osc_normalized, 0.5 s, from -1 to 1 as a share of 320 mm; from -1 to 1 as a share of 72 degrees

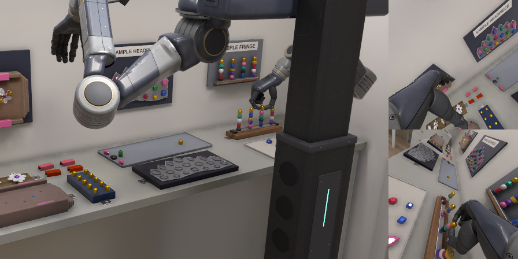R 459 -346 902, 1 6 -100, 30 95 6, 6, tips 18 31 107, 18 59 108, 7 44 74, -10 40 66, -21 39 59. L 355 401 1149, 0 0 -100, -100 0 0, 96, tips 15 12 123, 21 -106 124, 4 -106 125, -13 -107 122, -28 -104 102. Base. Camera -941 947 1434, 77 -55 -31, -57 -82 6

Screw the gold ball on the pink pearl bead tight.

[-0.004, -0.008, -0.004, -0.006, 0.010, -0.692, 1.00, 0.001, 0.017, -0.008, 0.004, -0.018, -0.009, 0.000, -0.001, -0.016, 0.000, 0.000, -0.012, 0.002, 0.004, -0.017, -0.002, 0.000, 0.001, 0.000, 0.000, 0.000, -1.00, 0.000, 0.000, 0.000, 0.000, 0.000, 0.000, 0.000, 0.000, 0.000, 0.000, 0.000, 0.000, 0.000, 0.000, 0.000, 0.000, 0.000, 0.000]
